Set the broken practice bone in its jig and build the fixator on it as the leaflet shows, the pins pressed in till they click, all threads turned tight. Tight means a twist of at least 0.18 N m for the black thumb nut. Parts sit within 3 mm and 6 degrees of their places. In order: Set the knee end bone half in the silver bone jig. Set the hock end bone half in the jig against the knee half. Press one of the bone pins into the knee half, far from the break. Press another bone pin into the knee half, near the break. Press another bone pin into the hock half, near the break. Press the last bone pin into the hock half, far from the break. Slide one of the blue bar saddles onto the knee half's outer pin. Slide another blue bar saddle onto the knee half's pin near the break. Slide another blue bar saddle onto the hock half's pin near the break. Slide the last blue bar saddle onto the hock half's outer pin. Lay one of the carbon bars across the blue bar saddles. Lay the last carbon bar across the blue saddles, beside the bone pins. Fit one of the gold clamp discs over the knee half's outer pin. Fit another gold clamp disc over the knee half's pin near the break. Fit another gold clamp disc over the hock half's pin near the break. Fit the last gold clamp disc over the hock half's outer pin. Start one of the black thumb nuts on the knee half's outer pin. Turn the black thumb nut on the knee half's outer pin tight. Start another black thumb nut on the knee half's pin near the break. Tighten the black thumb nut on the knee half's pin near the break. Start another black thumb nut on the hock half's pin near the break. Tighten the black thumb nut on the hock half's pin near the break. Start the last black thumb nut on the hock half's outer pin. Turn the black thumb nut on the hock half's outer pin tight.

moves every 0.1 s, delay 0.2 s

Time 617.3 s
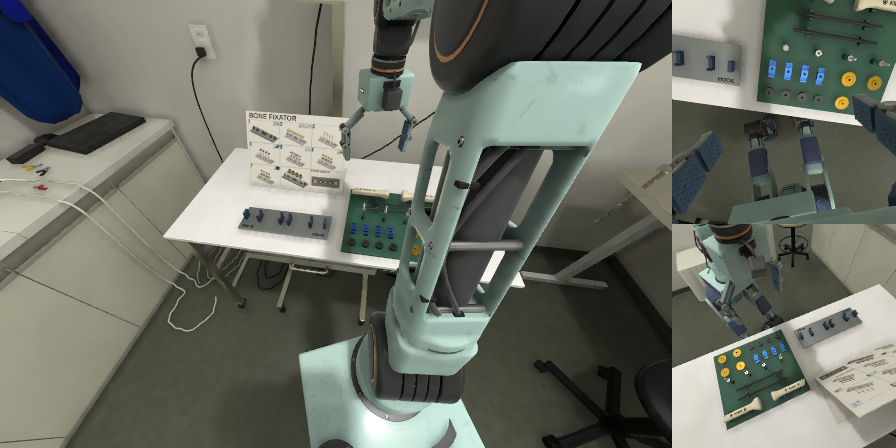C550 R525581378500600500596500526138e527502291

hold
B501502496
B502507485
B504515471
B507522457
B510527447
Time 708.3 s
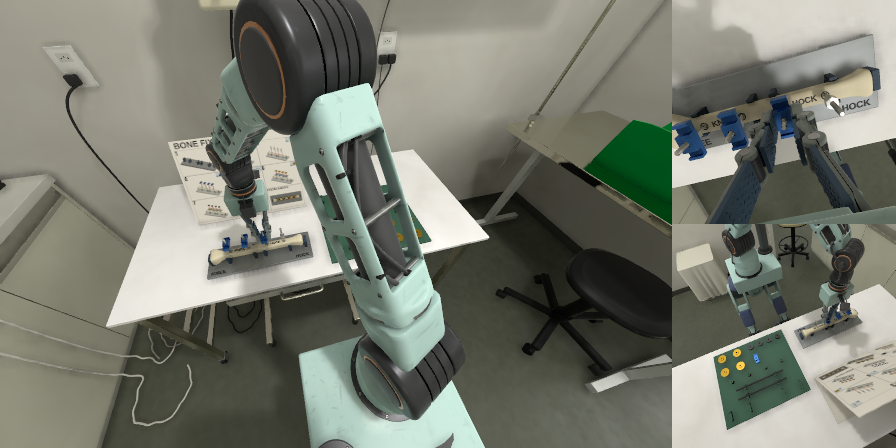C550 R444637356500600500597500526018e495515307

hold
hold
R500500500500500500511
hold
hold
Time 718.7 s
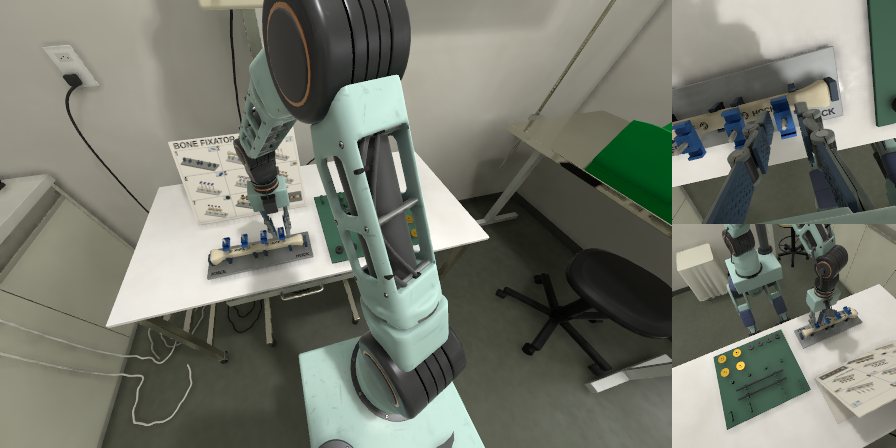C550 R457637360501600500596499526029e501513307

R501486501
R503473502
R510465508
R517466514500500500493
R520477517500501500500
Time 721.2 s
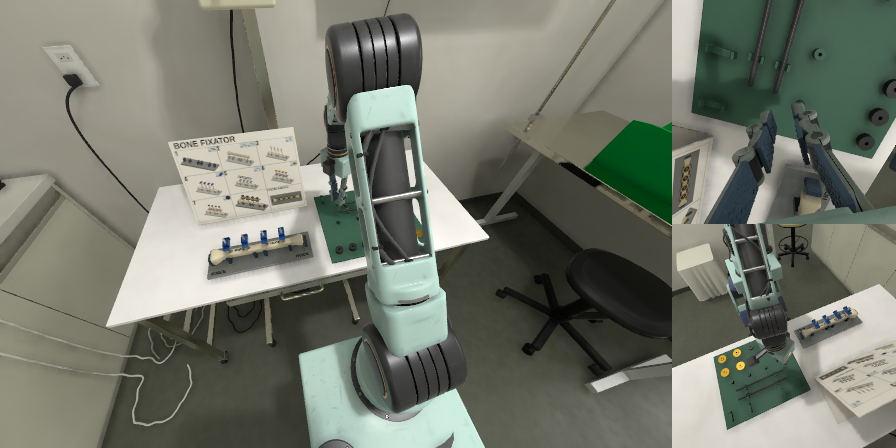C550 R505638399500600499568499426022e511523325

R527511522501517499500
R526512522500517500500
R526512521500517500500
R524511519501516500500
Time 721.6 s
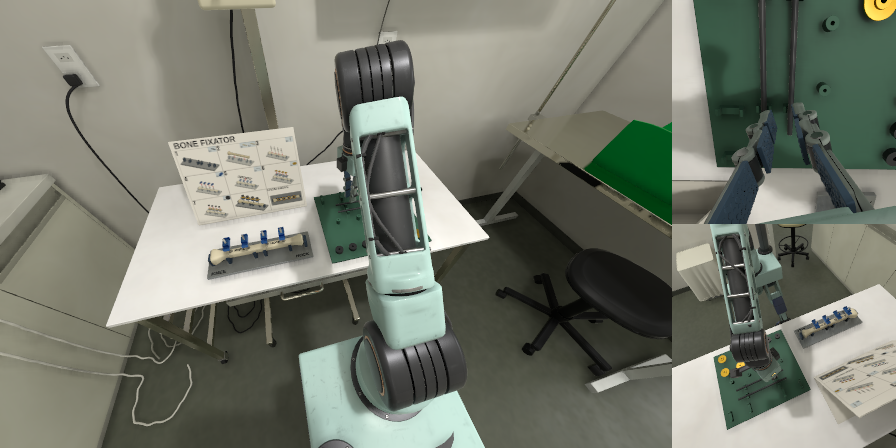C550 R516643409500600498547499412022e514530334

R521509517501514499500
R515507512501510500500
R509504507501505500500
hold
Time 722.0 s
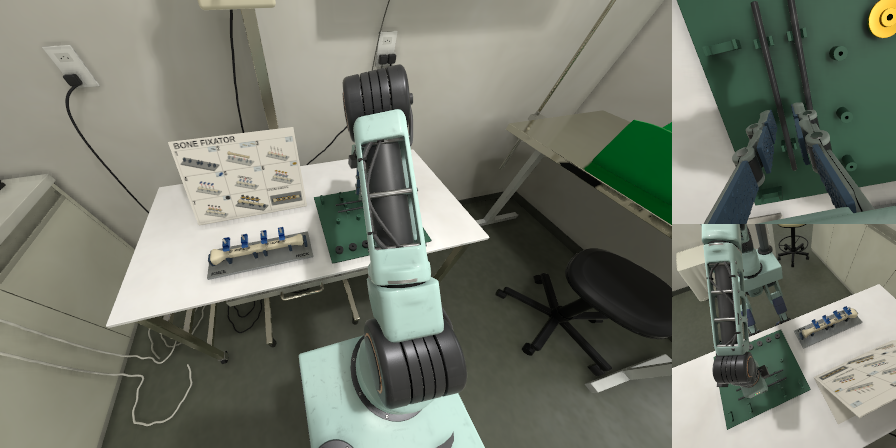C550 R525647416500600499528499404022e516537339

R501500501500501500500
hold
hold
R499509500
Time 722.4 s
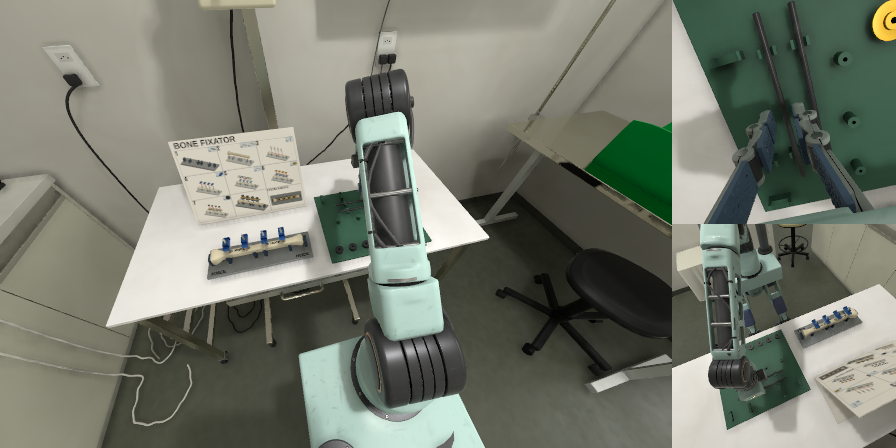C550 R527647417500600499525499403022e517538340

R499517500
R500519500
R500514500
R500510500
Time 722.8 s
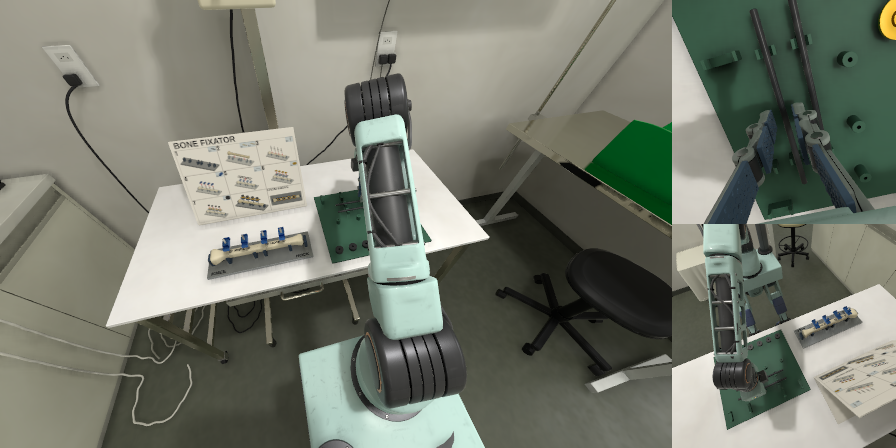C550 R526653417500600499525499403022e517540342

R500506500
hold
hold
R500500500500500500478
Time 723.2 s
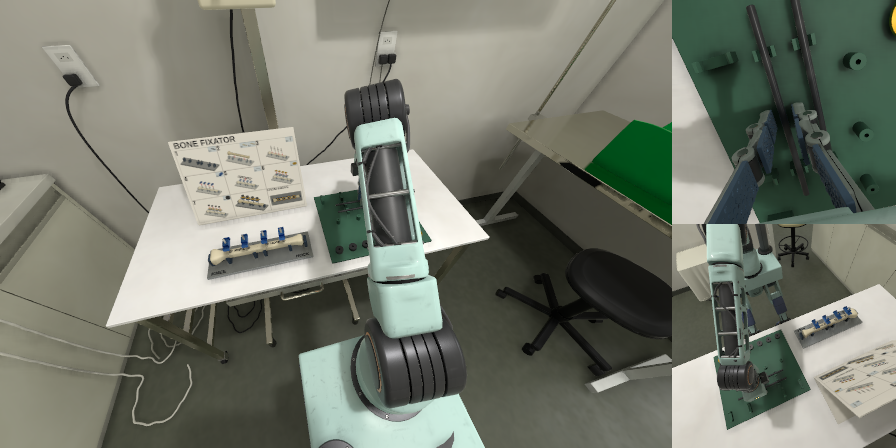C550 R526656417500600499525499403022e517542343

hold
hold
hold
hold
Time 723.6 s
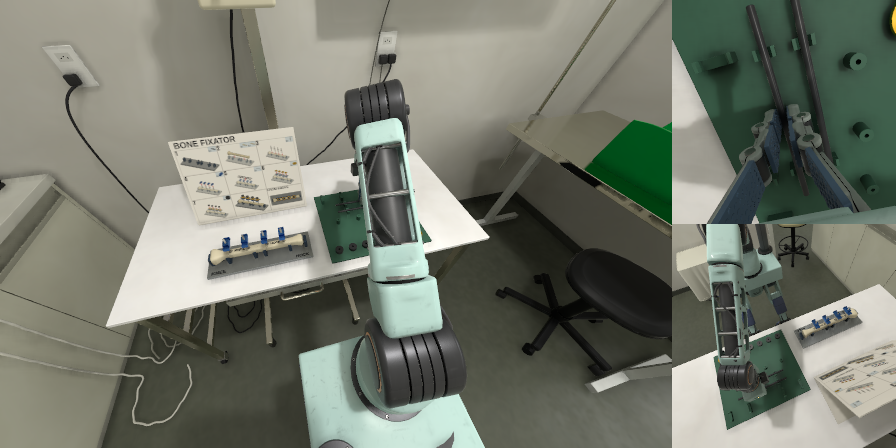C550 R526656417500600499525499403007e517542343

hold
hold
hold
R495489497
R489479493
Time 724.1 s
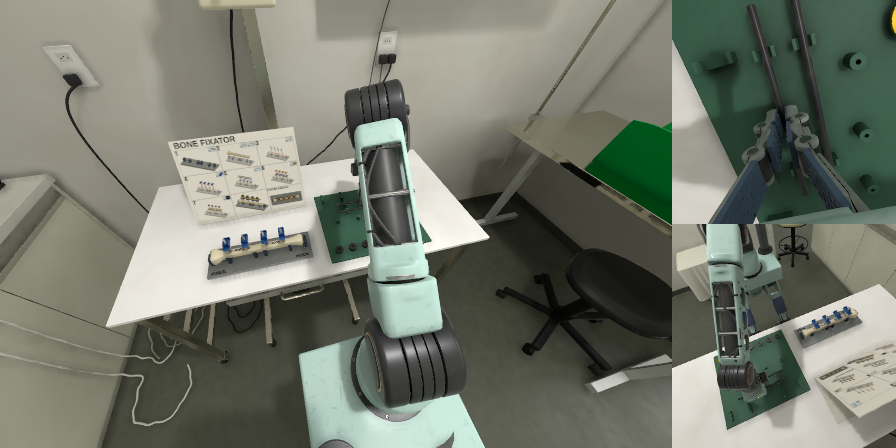C550 R526656417500600499525499403007e517542343

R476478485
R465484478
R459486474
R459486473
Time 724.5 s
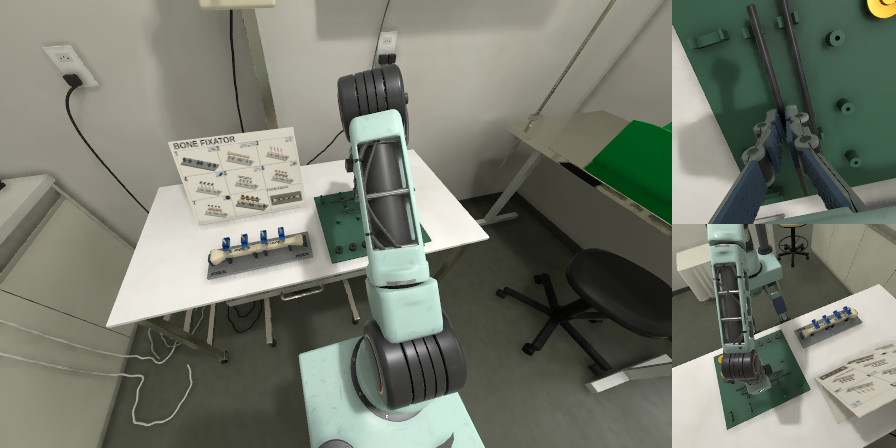C550 R515647409500600499525500403007e512533336

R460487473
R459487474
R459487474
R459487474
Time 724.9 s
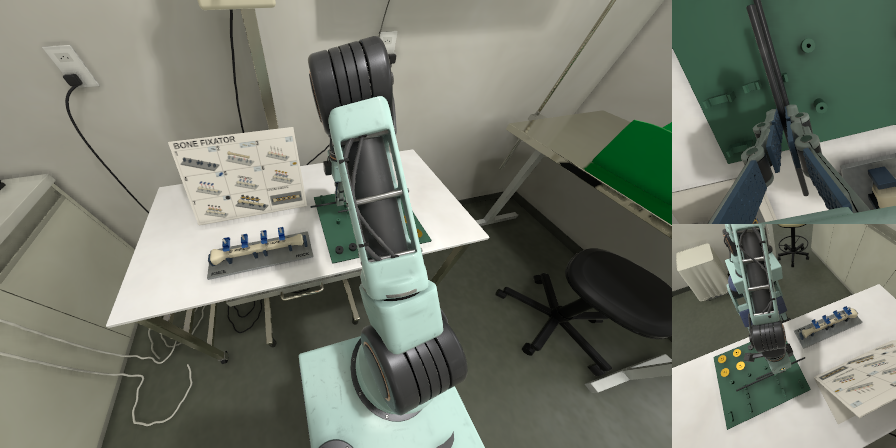C550 R499642399500600500525500403008e504525326

R459488474
R459487474
R459487473
R460487474
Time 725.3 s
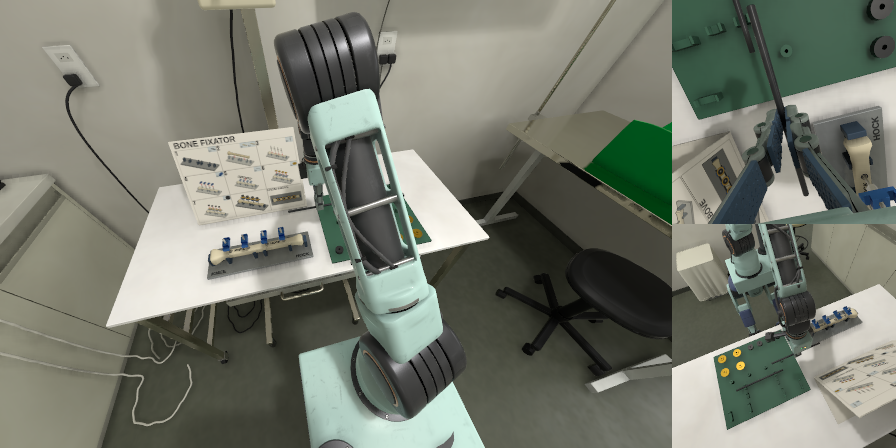C550 R481636387500600499525499403007e497520316

R459487474
R459487474
R459487474
R459487474
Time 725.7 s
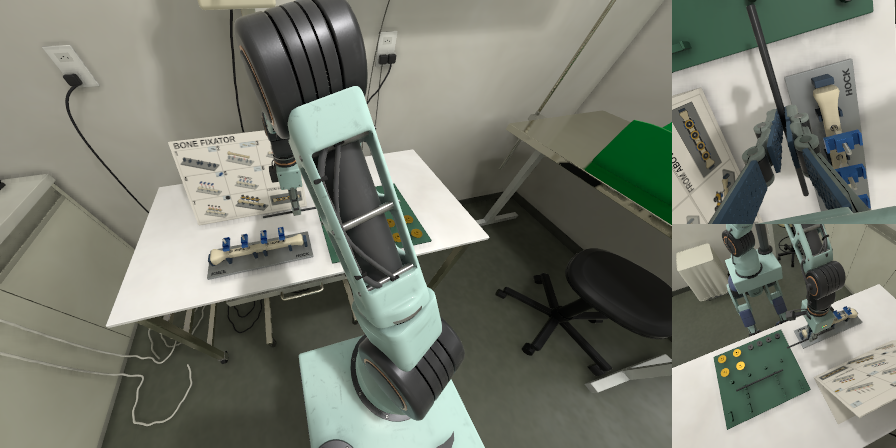C550 R463631376500600499525499403007e493516307

R459487474
R460489474
R462498476
R467508479
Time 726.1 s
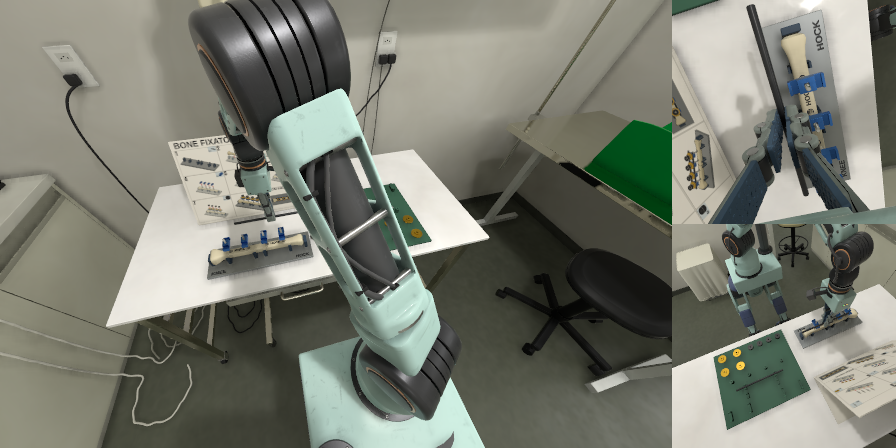C550 R445625364500600499525499403007e488515300

R479516487
R491519495
R499515500
R501509500
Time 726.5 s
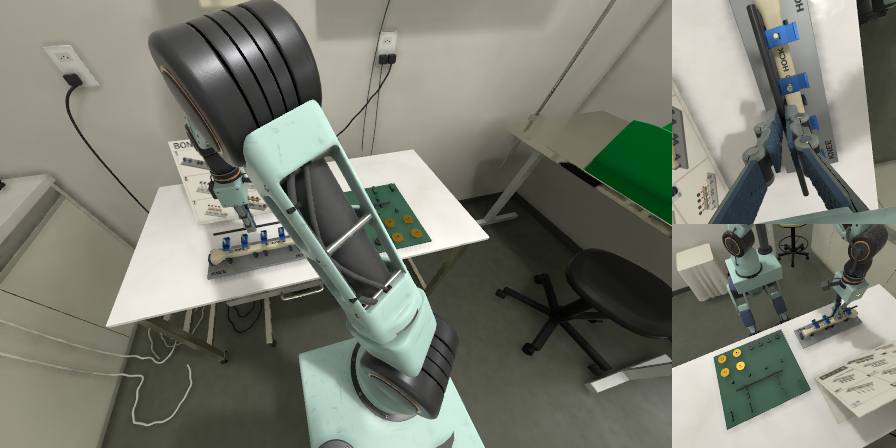C550 R436632358501600498525498403007e483518299

hold
R500501500
hold
hold
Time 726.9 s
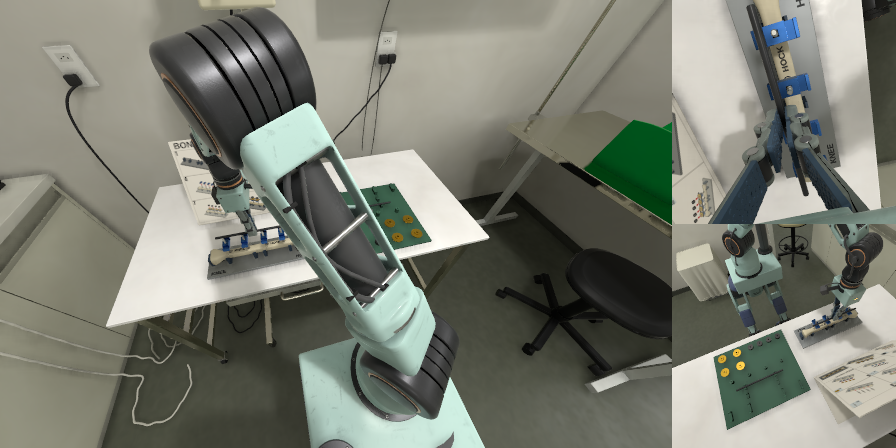C550 R436633358500600499525499403007e482518300

R501500500
R501503500
R500505501500499499500
R500506500
R500506500
R500505500
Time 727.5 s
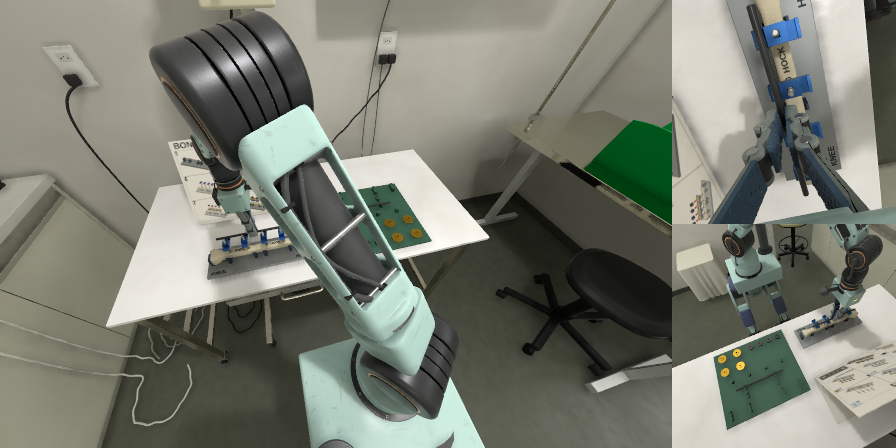C550 R436635358501600498526498403007e481519301

R500505500
R500506500
hold
R500500500
